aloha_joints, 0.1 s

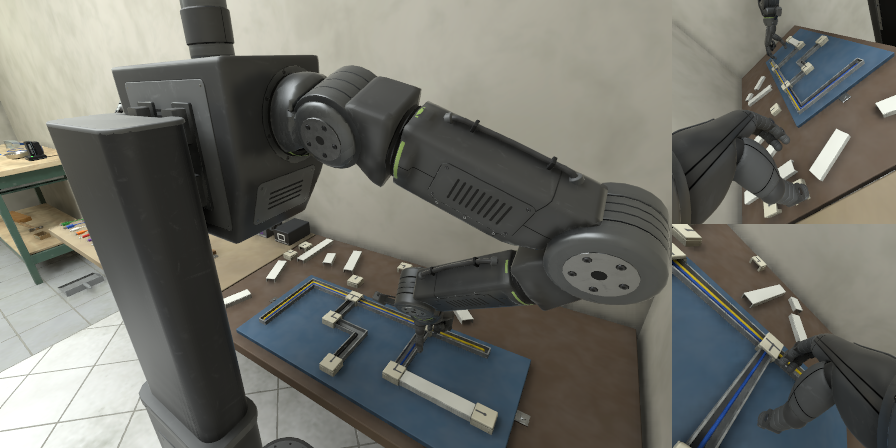R joints 21 72 -92 126 -20 -56 102, 271 -262 45, -2 -1 -100, 100 0 -2, 57, tips 12 4 105, 20 74 105, 5 74 105, -8 34 54, -18 33 49. L joints 67 80 -104 104 122 -44 -88, 361 319 139, 0 0 -100, -9 100 0, 50, tips 13 -8 105, 20 -71 105, 5 -70 105, -9 -34 56, -18 -33 50. Torso joints 875. Base. Camera -282 -465 580, 72 56 -42, 60 -80 -5
[1.168, 1.394, -1.810, 1.810, 2.134, -0.761, -1.530, 0.63, 0.013, -0.008, 0.105, 0.020, -0.071, 0.105, 0.005, -0.070, 0.105, -0.009, -0.034, 0.056, -0.018, -0.033, 0.050, 0.365, 1.252, -1.597, 2.199, -0.349, -0.983, 1.772, 0.71, 0.012, 0.004, 0.105, 0.020, 0.074, 0.105, 0.005, 0.074, 0.105, -0.008, 0.034, 0.054, -0.018, 0.033, 0.049, 0.875, 0.000, 0.000, 0.000]

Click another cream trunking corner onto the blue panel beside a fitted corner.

[1.167, 1.395, -1.810, 1.810, 2.135, -0.760, -1.532, 0.63, 0.012, -0.008, 0.104, 0.020, -0.071, 0.105, 0.005, -0.071, 0.105, -0.009, -0.034, 0.055, -0.017, -0.033, 0.050, 0.500, 1.088, -1.556, 2.119, -0.138, -1.029, 1.624, 0.71, 0.012, 0.004, 0.105, 0.020, 0.074, 0.105, 0.006, 0.074, 0.105, -0.008, 0.033, 0.055, -0.017, 0.033, 0.050, 0.875, 0.000, 0.000, 0.000]
